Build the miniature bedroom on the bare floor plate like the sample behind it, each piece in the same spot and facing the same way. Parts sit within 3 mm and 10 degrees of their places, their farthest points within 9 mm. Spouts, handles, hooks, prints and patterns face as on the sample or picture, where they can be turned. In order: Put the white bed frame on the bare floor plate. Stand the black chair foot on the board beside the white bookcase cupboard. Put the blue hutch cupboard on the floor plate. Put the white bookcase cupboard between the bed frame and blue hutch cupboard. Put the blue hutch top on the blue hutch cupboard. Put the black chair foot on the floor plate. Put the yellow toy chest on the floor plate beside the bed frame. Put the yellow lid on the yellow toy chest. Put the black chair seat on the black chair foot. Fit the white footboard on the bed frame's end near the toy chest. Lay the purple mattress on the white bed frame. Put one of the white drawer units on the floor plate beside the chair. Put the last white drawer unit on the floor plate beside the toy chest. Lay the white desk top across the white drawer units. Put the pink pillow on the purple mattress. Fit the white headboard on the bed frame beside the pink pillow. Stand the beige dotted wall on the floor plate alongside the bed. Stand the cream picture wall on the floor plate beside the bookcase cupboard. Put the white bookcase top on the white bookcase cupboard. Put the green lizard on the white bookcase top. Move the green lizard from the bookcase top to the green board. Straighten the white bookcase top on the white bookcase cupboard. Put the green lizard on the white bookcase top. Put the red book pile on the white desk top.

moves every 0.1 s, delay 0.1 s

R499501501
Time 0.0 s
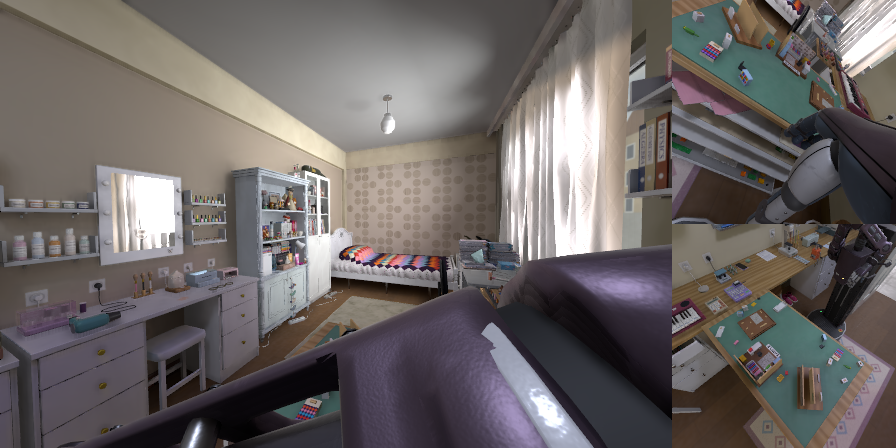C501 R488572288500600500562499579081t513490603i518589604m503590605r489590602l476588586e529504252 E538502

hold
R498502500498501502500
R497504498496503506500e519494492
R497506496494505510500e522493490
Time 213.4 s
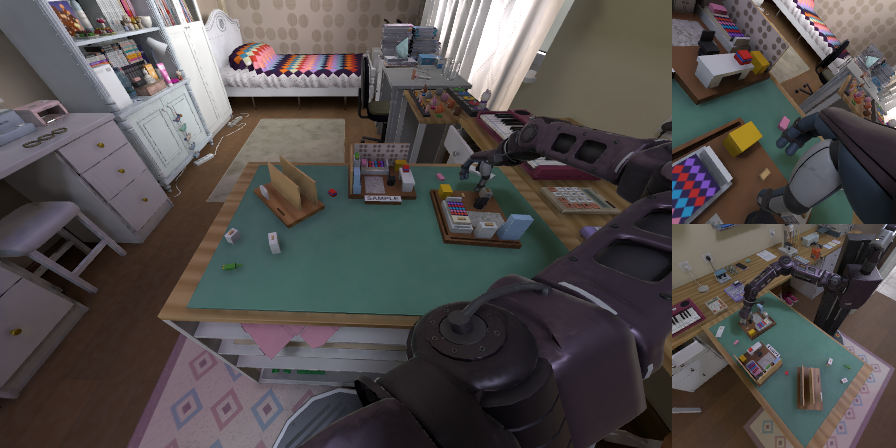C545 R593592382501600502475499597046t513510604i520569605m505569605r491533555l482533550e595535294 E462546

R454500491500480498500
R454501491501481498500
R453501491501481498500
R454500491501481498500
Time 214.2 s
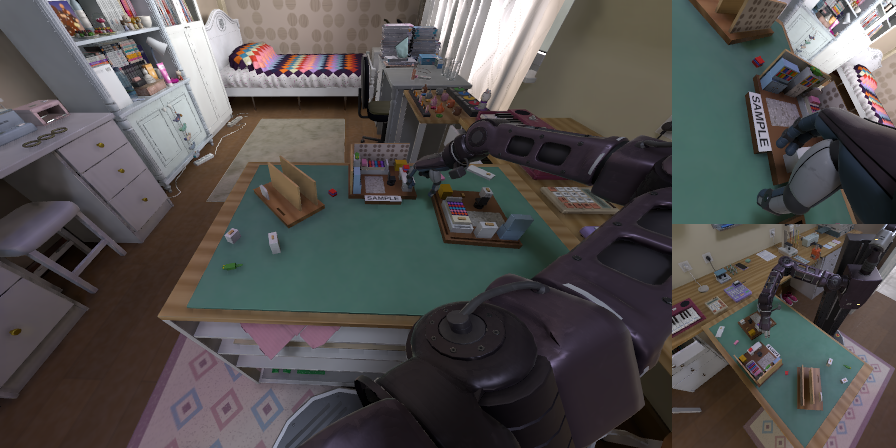C545 R558591375506600507429500570046t513510604i520569605m505569605r491533555l482533550e594537296 E462546

R454501491502481499500
R454501491502481499500
R454501491502480499500
R455501491502481499500
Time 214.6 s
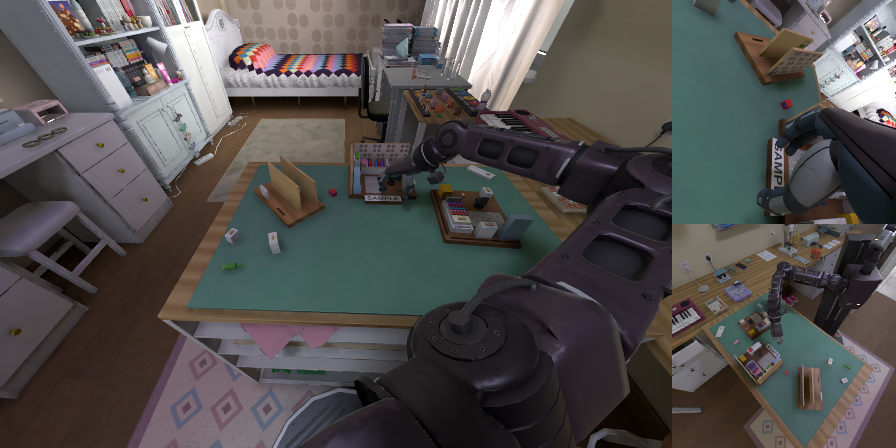C545 R539591371505599512412499547046t513510604i520569605m505569605r491533555l482533550e591542302 E462546

R454501491502481499500
R454501491502481499500
R455501491502481499500
R455501491502480500500
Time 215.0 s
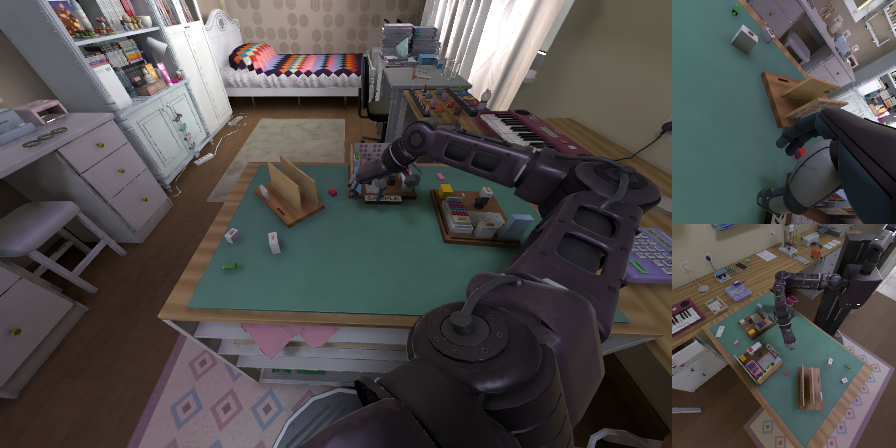C545 R520591367503599516402500521046t513510604i520569605m505569605r491533555l482533550e585550311 E462546

R455501491502481500500
R455501491503481500500
R455501491503481500500
R455501491502480501500
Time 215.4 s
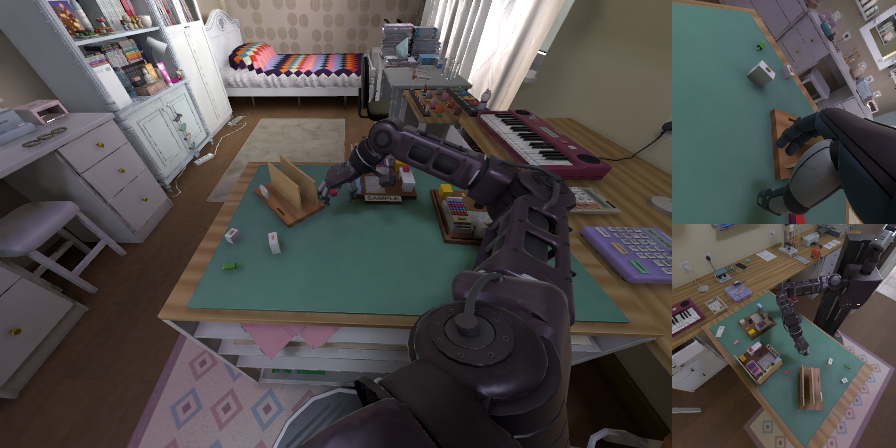C545 R502591364498598520400500492046t513510604i520569605m505569605r491533555l482533550e575559321 E462546

R456502492502481501500
R456502492502481501500e474505513
R456501491502481501500e475498512
R456501491502481501500e475493511
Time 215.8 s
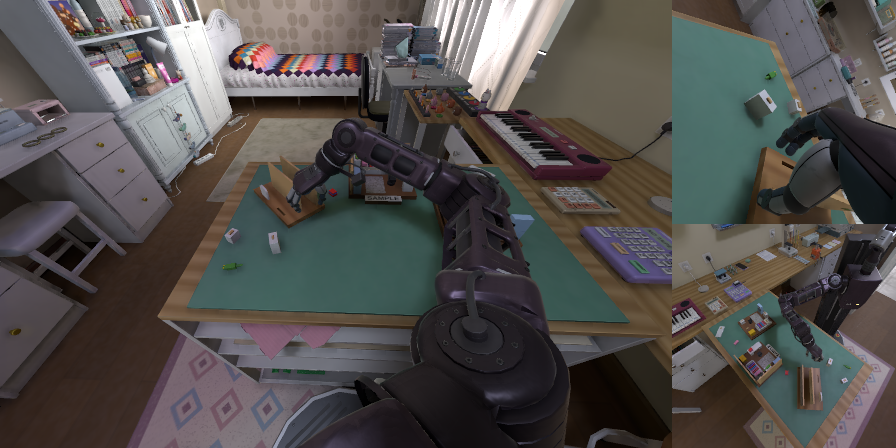C545 R483591360491597522407500464046t513510604i520569605m505569605r491533555l482533550e559565329 E462546

R456501492502481501500e474490510
R456501492502481502500e472490509
R456501492502481502500e470487508
R456501492502482502500e469488506
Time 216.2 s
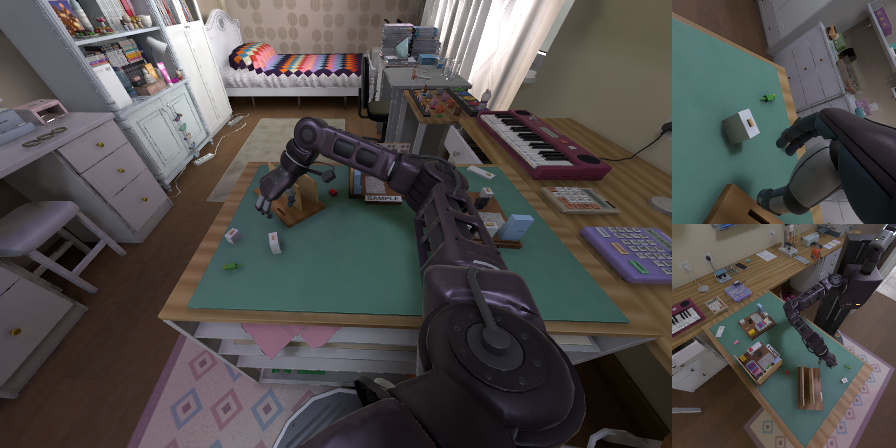C545 R464591356483596522421500439046t513510604i520569605m505569605r491533555l482533550e543562335 E462546

R456502492502481502500e466488504
R457503492502481502500e465485502
R459506493502482503500e466486500
R464511494501485503500e470491498
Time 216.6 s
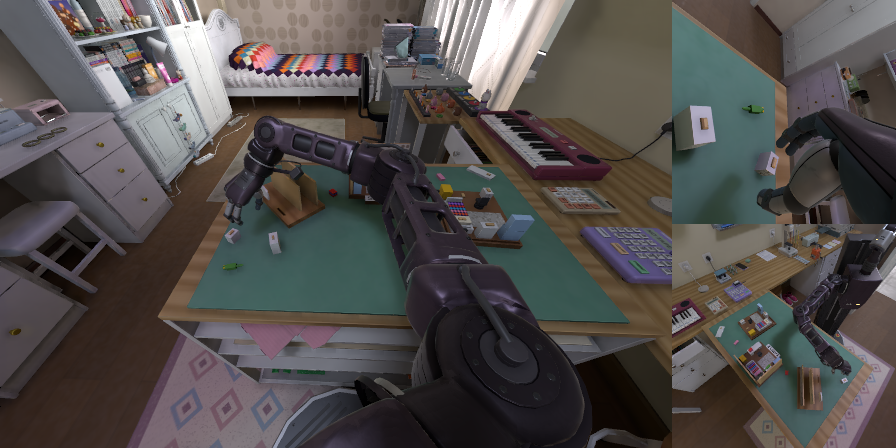C545 R445591352475595518442500419046t513510604i520569605m505569605r491533555l482533550e524557337 E462546

R473517496501488502500e479498497
R484520499501493501500e490504499
R492515500
R496506501500499500500
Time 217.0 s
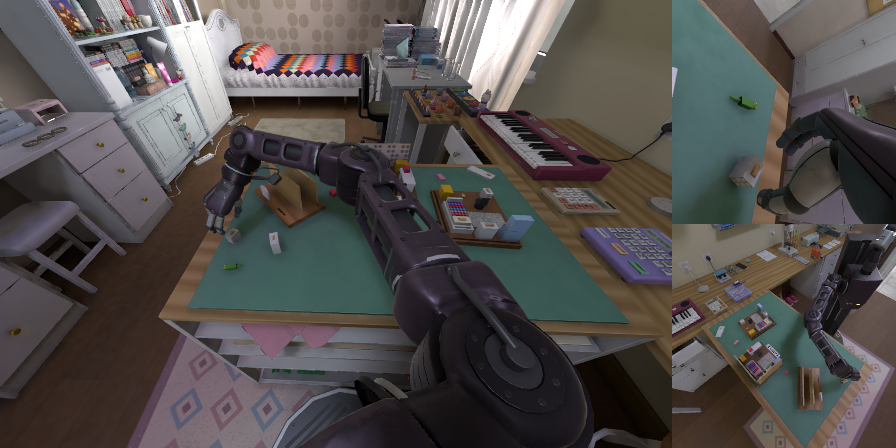C545 R434598350469594514457500410046t513510604i520569605m505569605r491533555l482533550e510556335 E462546

R498502501
hold
R498503501
R498508502500499500500
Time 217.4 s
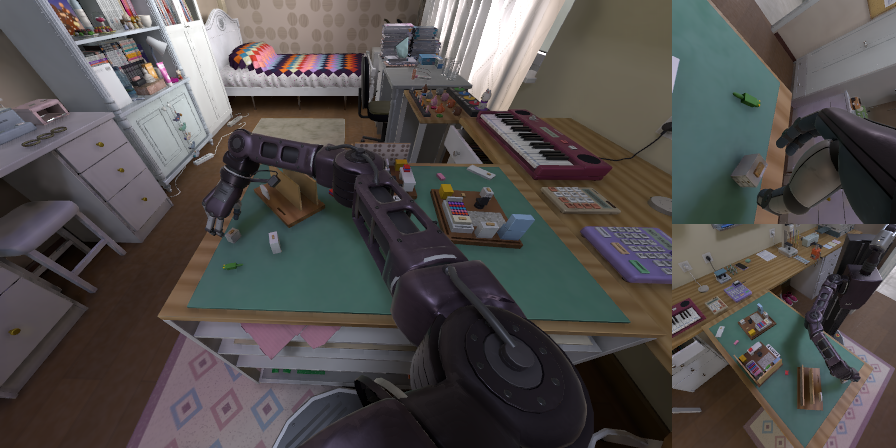C545 R434598350469594514458500409046t513510604i520569605m505569605r491533555l482533550e509556335 E462546

R498515502
R498517501500499500500
R498517501500499500500
R498515501
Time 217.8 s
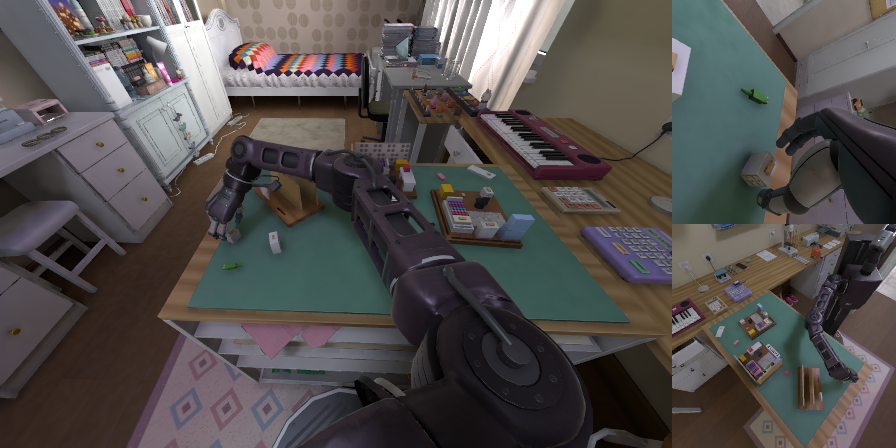C545 R434603350469594514459500409046t513510604i520569605m505569605r491533555l482533550e508559335 E462546

R498513501
R499509502
hold
R498502501
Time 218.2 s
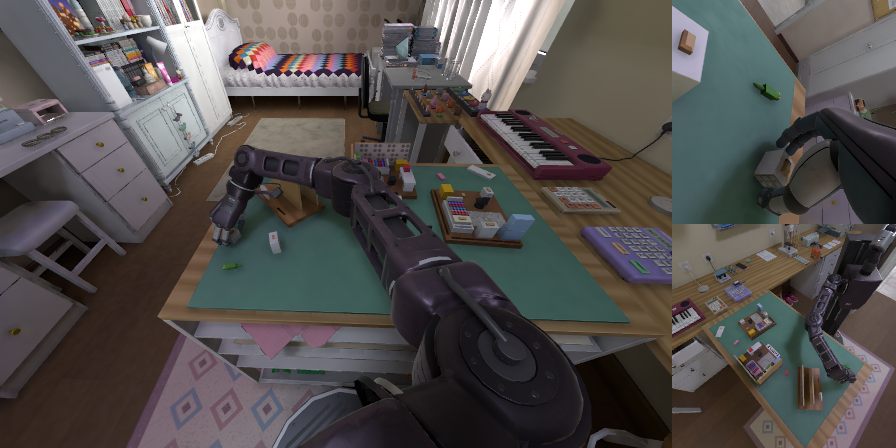C545 R434608350469594514460500409046t513510604i520569605m505569605r491533555l482533550e508562335 E462546

hold
hold
hold
R498502502
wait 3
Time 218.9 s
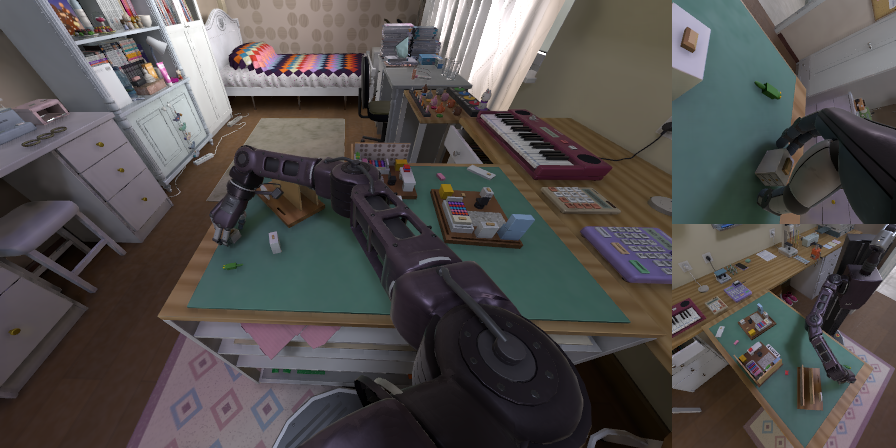C545 R434608351469594514459500409046t513510604i520569605m505569605r491533555l482533550e508562335 E462546

Rt500505500i500495500m500495500
hold
Rt500505500i500495500
Rt500504500i500495500m500495500
Rt500504500i500494500
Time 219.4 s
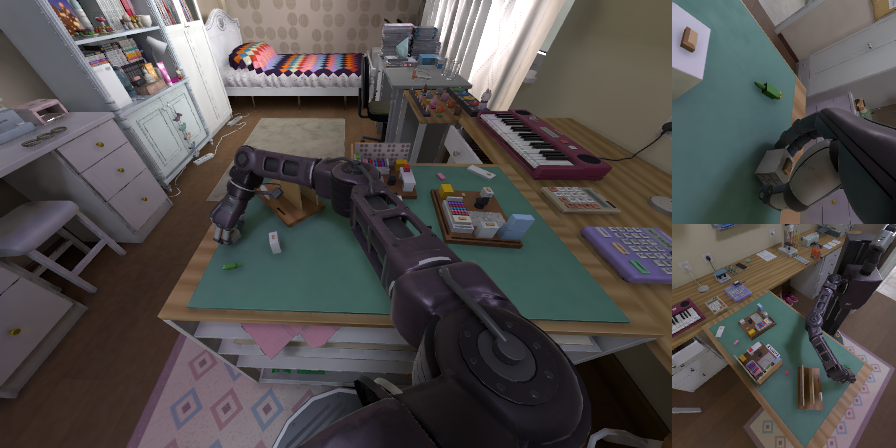C545 R434608351469594514459500409036t513515604i520563605m505564605r491533555l482533550e508562335 E462546

Rt500504500i500494500m500496500
Rt500504500i500494500m500496500
Rt500504500i500494500m500496500
Rt500499500i499500500m500496500
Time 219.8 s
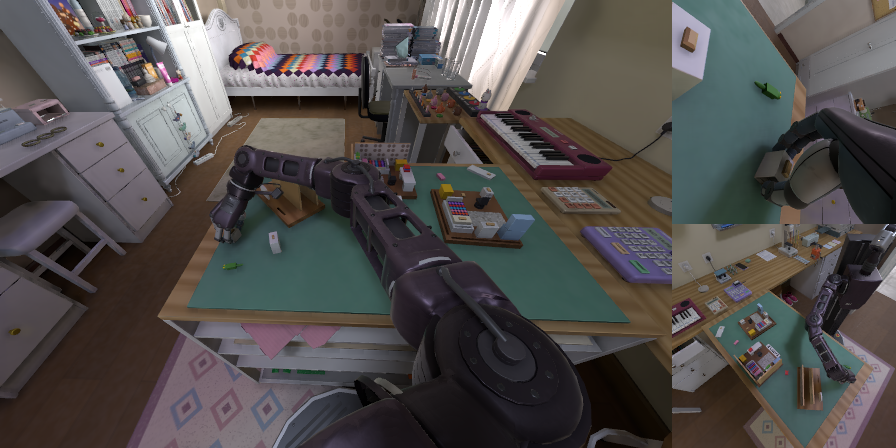C545 R434608351469594514459500409028t513518605i521558606m505559605r491533555l482533550e508562335 E462546

Rt500502499i499497499m500499500
Rt501509498i499495498m500498499r500500499l500500499
Rt501515497i499493498m500497498r500500497l501500498
R498498501t501516497i499492498m500495498
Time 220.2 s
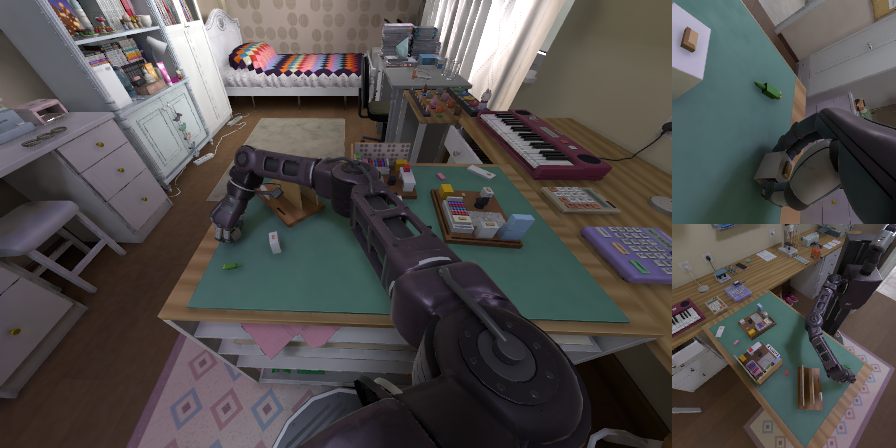C545 R434608351469594514459500409026t513518604i520556605m506558605r491533554l482533549e508562335 E462546

R498490501t501514497l501500498
R498488501r500500498l501500498
Rr500500498
Rr500500498l500500498
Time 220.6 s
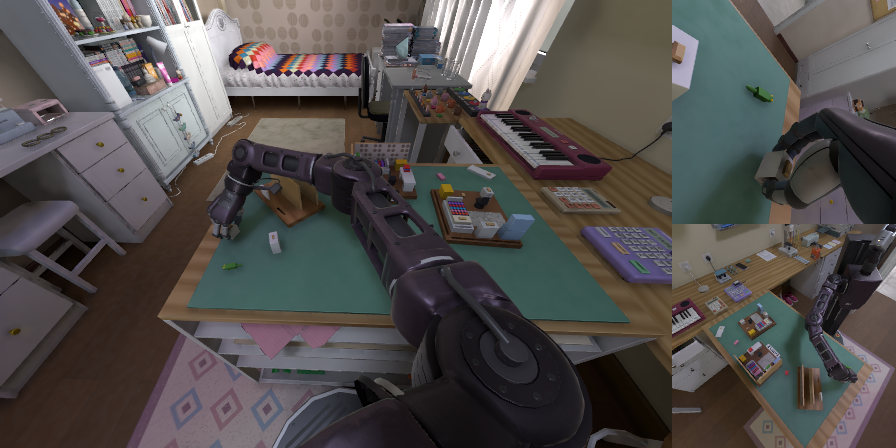C545 R434604351468594514459500409025t512519604i520557605m506558605r492533552l483533547e508560335 E462546

hold
Rr500500498l500500498
R502497502500502500500
R510488504500507500500e530487508
R520484506500512500500r500501498l500501498
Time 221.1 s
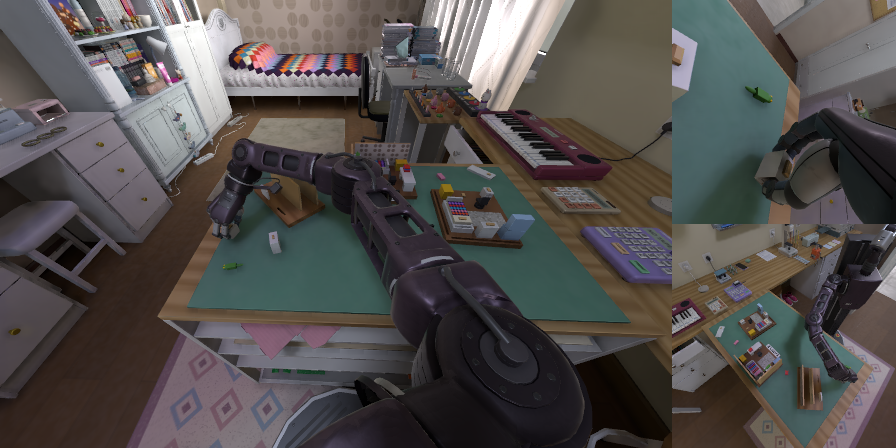C545 R434603351469594514458500409025t512519604i520557605m506558605r492533550l482533545e509560335 E462546

R528487507500515500500
R532492508500517500500
R534495508500518499500
R535498509499518499500
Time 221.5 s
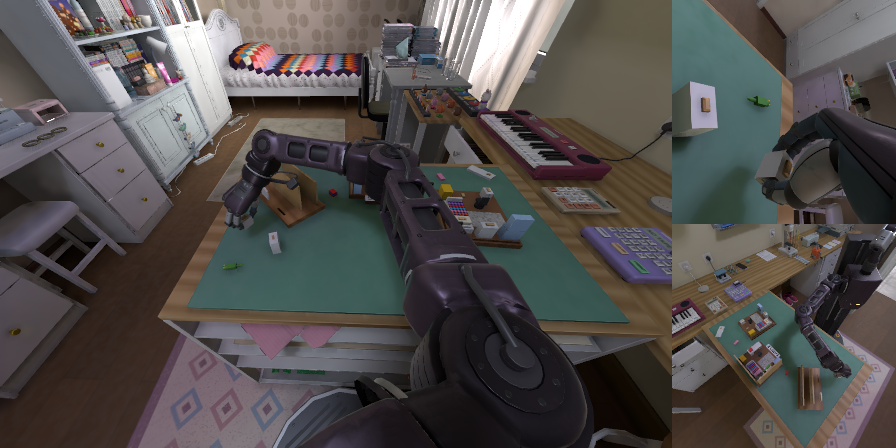C545 R448597354473594522437500422025t512519604i520557605m506558605r492534548l482534543e531555337 E462546

R536499509499518500500t502513497r500501500l500501500
R536499509500518500500
R536499509500519500500e551492488
R535499509499519500500
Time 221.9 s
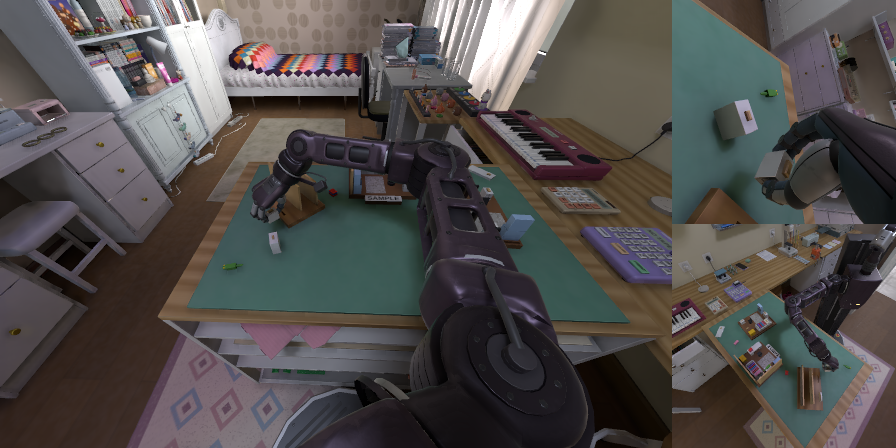C545 R464596358480594528419500442025t512519604i520557605m506558605r492535548l482535543e550553334 E462546

R535499508499519499500r499501499
R536499509500519499500
R536499509500519499500
R536499509500518500500
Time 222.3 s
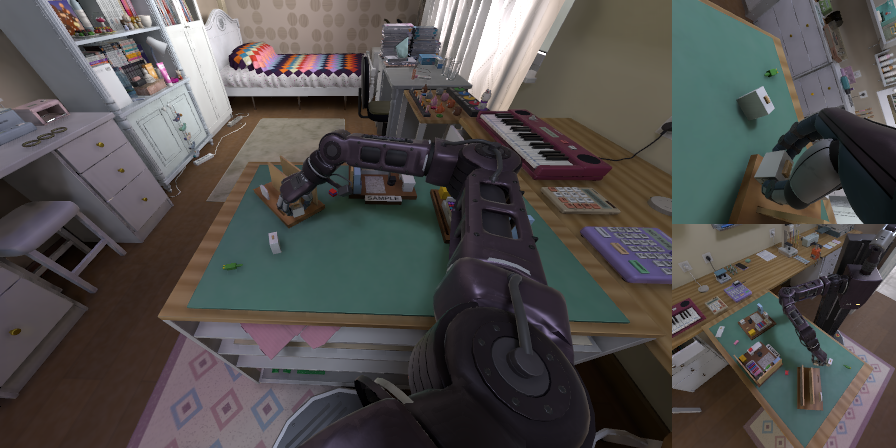C545 R478595361487594532407500464025t513519604i520557605m506558605r491535547l482535543e561552330 E462546

R536499509500518500500
R536498509500519499500
R535498509499519499500
R535499509500519500500
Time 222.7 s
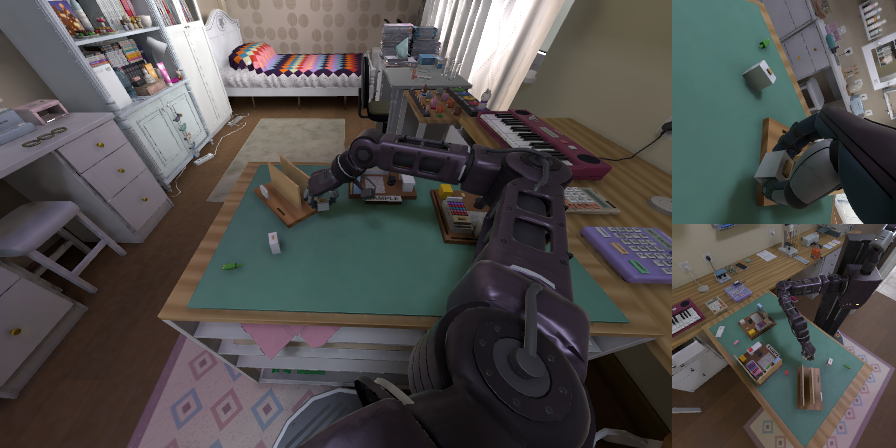C545 R495594365496594534400499491025t513519604i520557605m506558605r491536547l482535543e574552322 E462546

R535500509500519500500
R535499509500518499500
R535499509500518499500
R535499509500519500500
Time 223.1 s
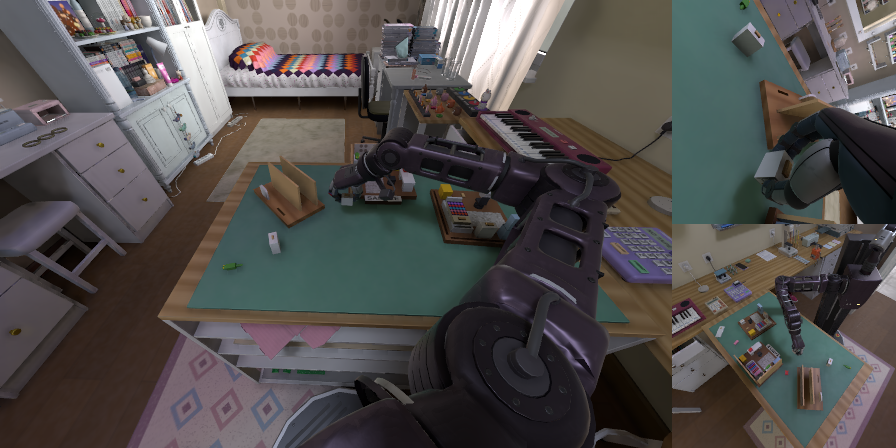C545 R511593369506594534402499519025t513519604i520557605m506558605r491536547l482535543e583552314 E462546

R536498509500519500500
R535498509500519499500
R535499509500519499500
R535499510500519499500
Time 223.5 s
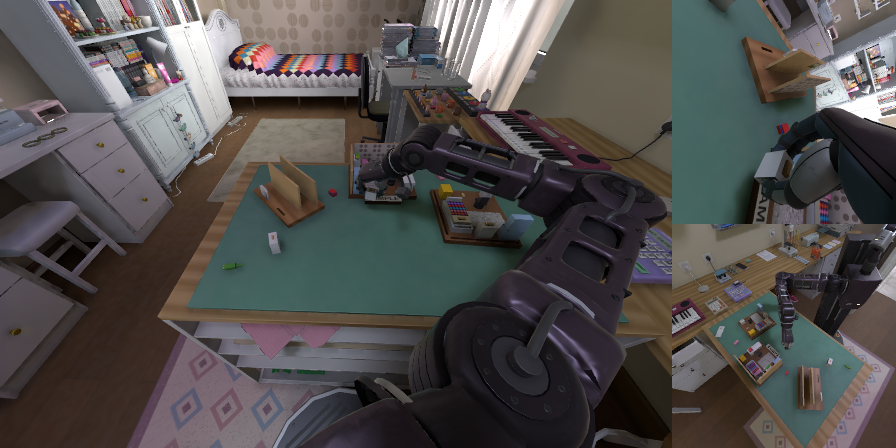C545 R528591372514594531411499545025t513519604i520557605m506558605r491536547l482535543e589552307 E462546

R535499509500518499500
R535499509500518500500
R536498510500519500500
R536498510500519499500
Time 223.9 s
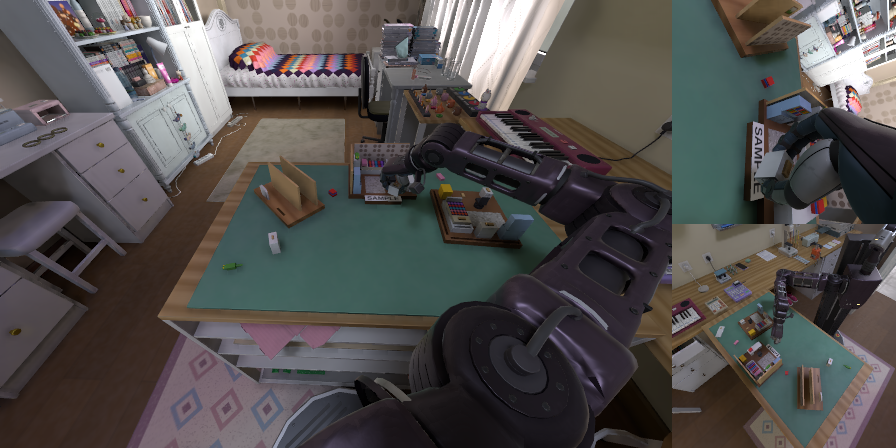C545 R544591376522594525427499568025t513519604i520557605m506558605r491536547l482535543e593551301 E462546

R535499509500519499500
R535499509500518500500
R535498510500518500500
R536498510500519499500
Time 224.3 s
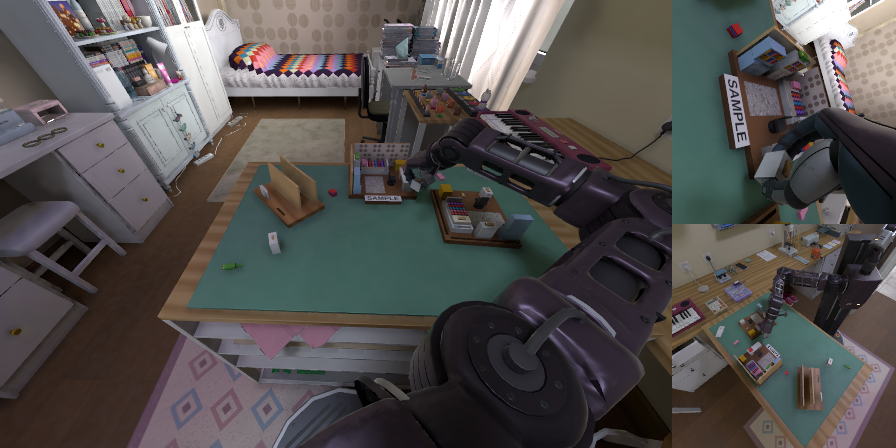C545 R561589380528594518449499586025t513519604i520557605m506558605r491536547l482535543e595551298 E462546

R536498510501519499500
R536499509501519499500
R536500509500519499500
R535503510500518499500
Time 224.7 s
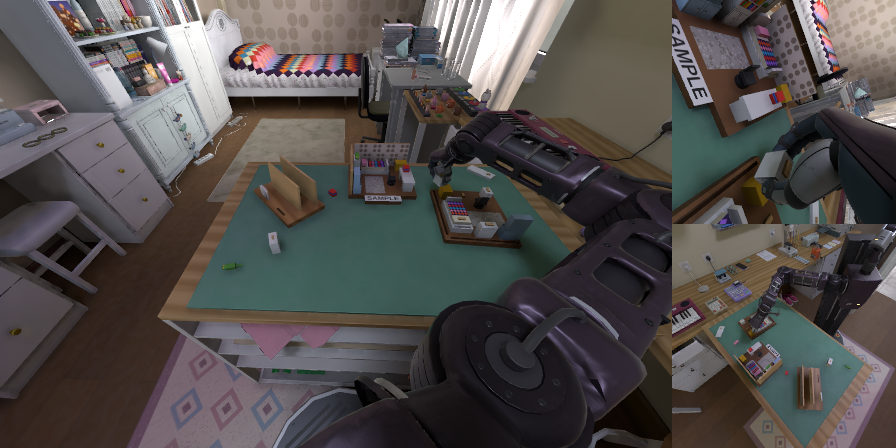C545 R577588384532594510475498597025t513519604i520557605m506558605r491536547l482535543e595550297 E462546

R534506510500518500500
R533511509500518500500
R529518508500517499500
R521524506501513499500
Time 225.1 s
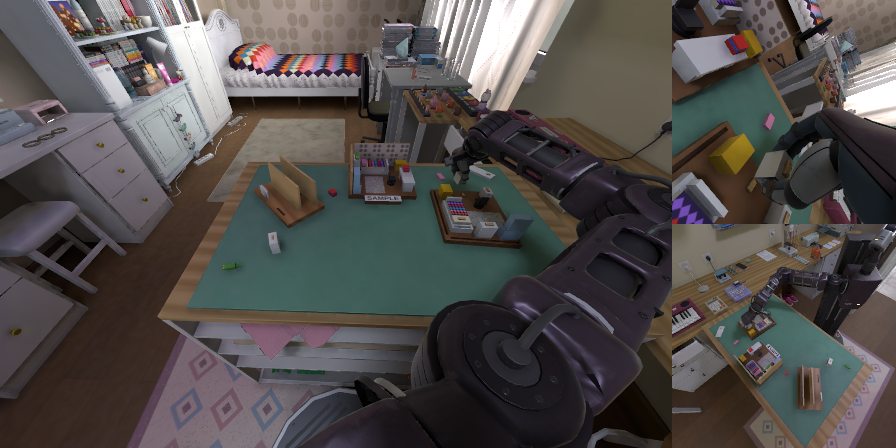C545 R593591387533594500502499600025t513519604i520557605m506558605r491536547l482535543e594550299 E462546

R511526503501508499500
R503521500
R499510500500501500500
hold
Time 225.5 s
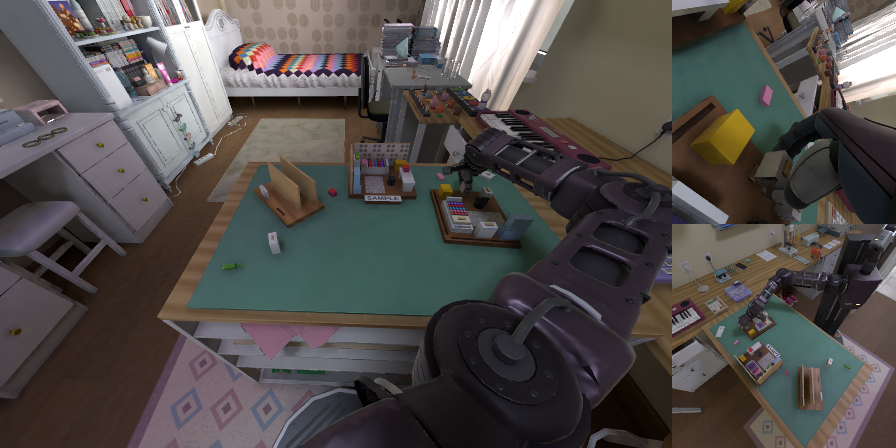C545 R600600389534594497515498599025t513519604i520557605m506558605r491536547l482535543e592551302 E462546

hold
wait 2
Re503509496
R497500498
hold
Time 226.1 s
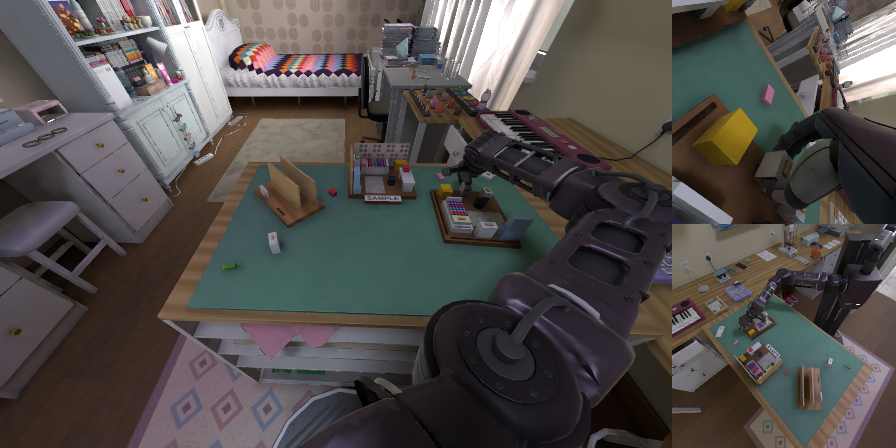C545 R600601389533594496516498599025t513519604i520557605m506558605r491536547l482535543e592551302 E462546

hold
hold
R498504499t501513497i500493498m499495498r500501500
R498506498501500500500
R498506498
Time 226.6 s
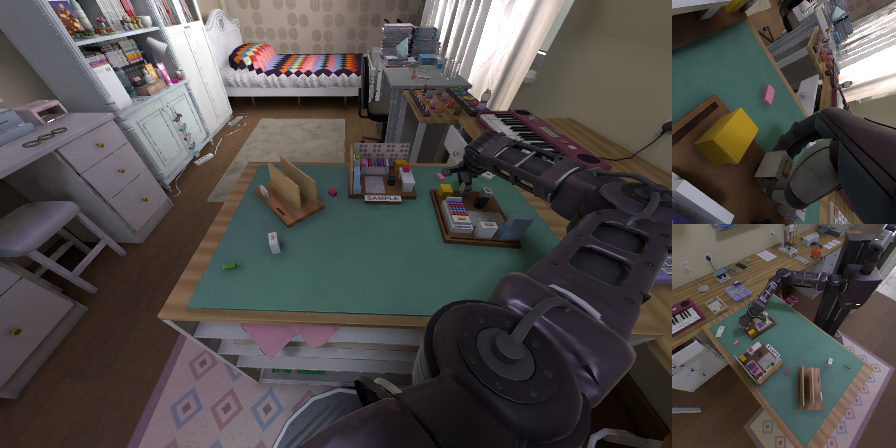C545 R600601389533594496516498599025t513519604i520557605m506558605r491536547l482535543e592551302 E462546

R498504498
R499504499
R498504500
R498503500
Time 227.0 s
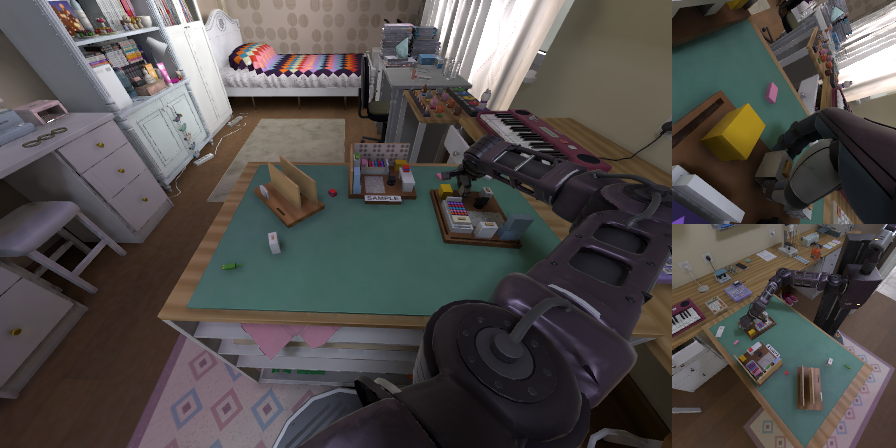C545 R600603388533594497516497599025t512519604i521556605m505558604r491536547l482535543e593551301 E462546

R498503500
hold
R498503499
hold
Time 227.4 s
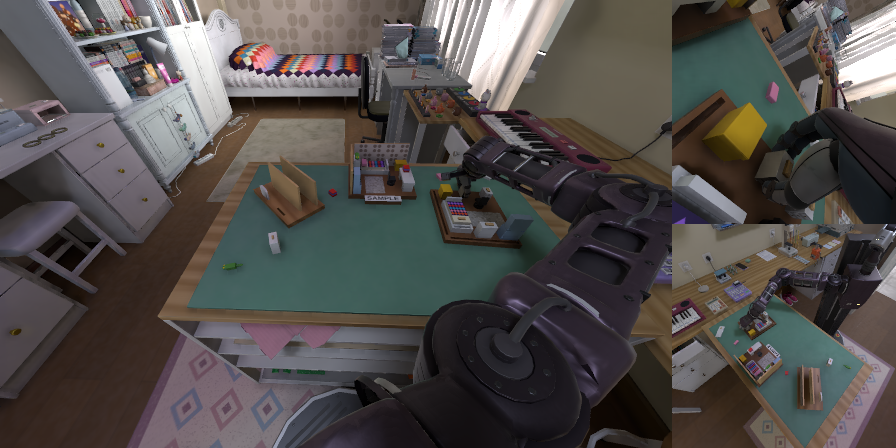C545 R600603388533594498516497599025t512519604i521556605m505558604r491536547l482535543e593551302 E462546

hold
Rt503518495i498491498m500493498
Rt504529489i497485495m499487495r500500501
R498503500t506538482i497480493m499482493
R498504500i497479492
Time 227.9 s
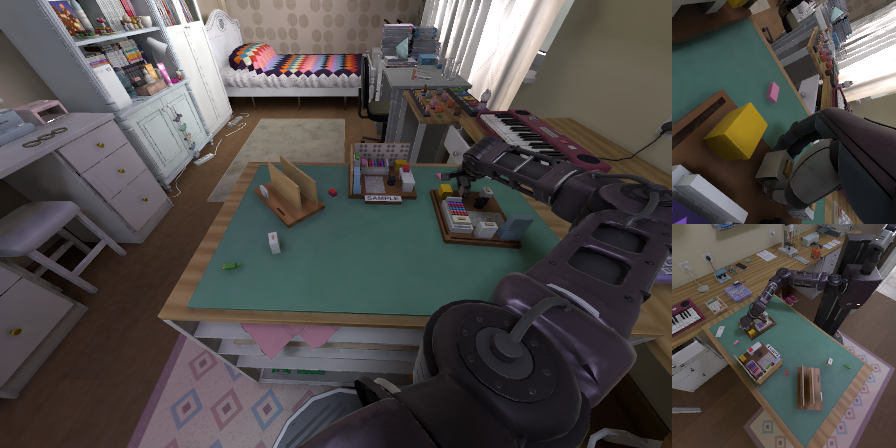C545 R600604388533594498516497599024t512520604i520557605m505558604r491536547l482535543e593551301 E462546

R498505499t506538482r500500499
R498507499
R498509499i497478492
R498509499
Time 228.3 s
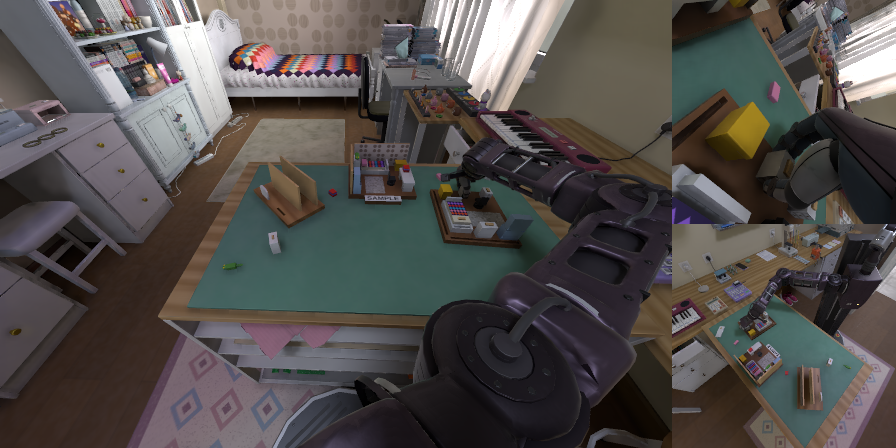C545 R600604388533594498516497599023t512521604i520557605m504557604r491536547l482535543e593551302 E462546

R498510499499500501500
R498511499
R499511499
hold
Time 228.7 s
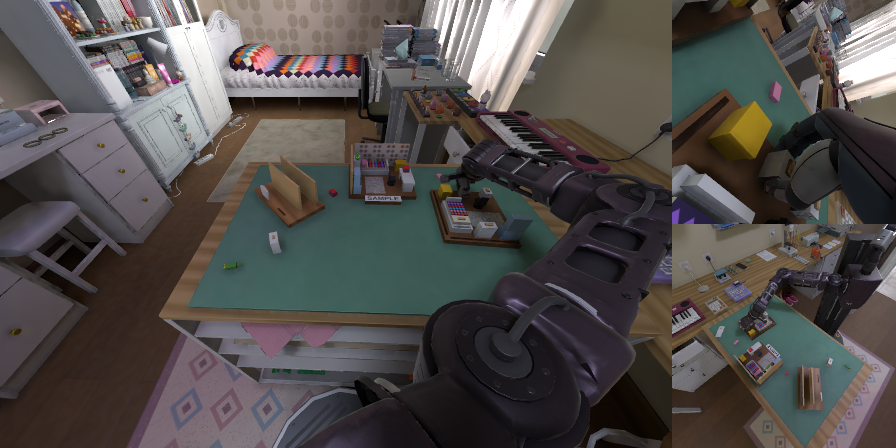C545 R600605389532595498516496599023t511521604i519557605m503558605r491536547l482535543e593551303 E462546

hold
R499507499t503520494i499488497m501490497
R499504499t501500500i500499500m500499500
R498503499t500498500i500502500m500502500
Rt500496500i500504500m499504500
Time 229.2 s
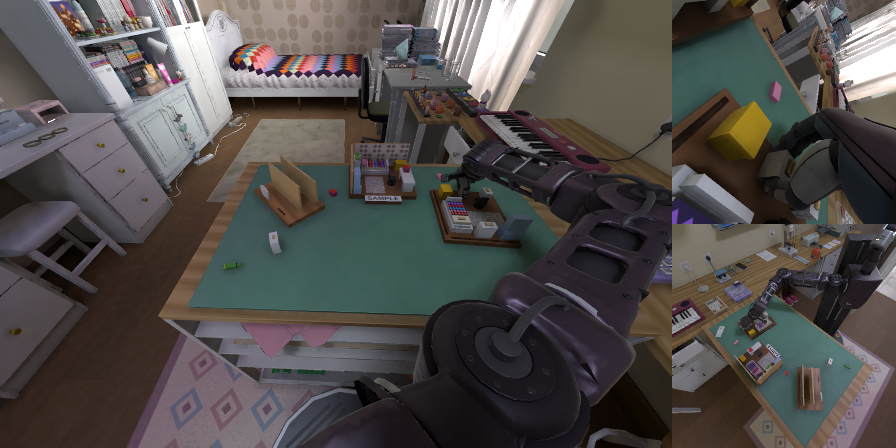C545 R600605389532595498516497599025t511520604i519557606m504558605r491536547l482535543e593551302 E462546

R498501498t500493500i500507500m500508500r500500501l500500501
R498497499t501493500m501507500r500500503l500500503
R498491499t502497500m502502500r500499503l501498504
R498487499r500498505l500499502
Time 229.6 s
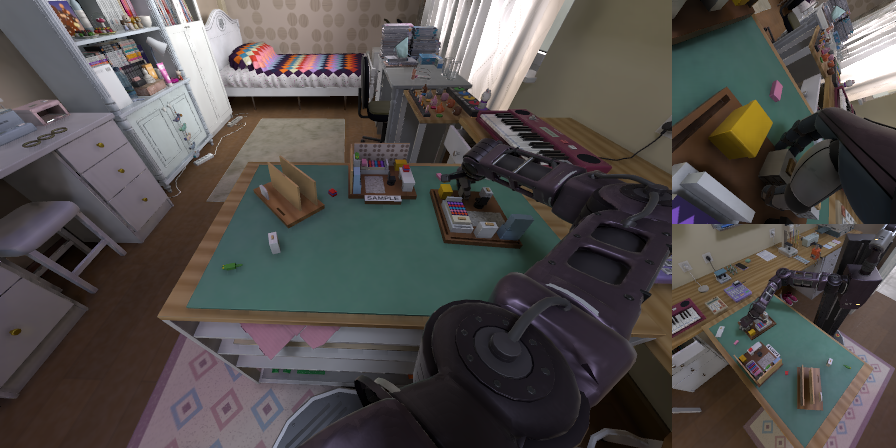C545 R600605388532595497516497599038t511514604i519564606m504565605r491536548l481535544e593551301 E462546

R498486499r500499503l501498503
R498488500r500500503
R498494500i501500500r500500502l501499502
Rl500500502
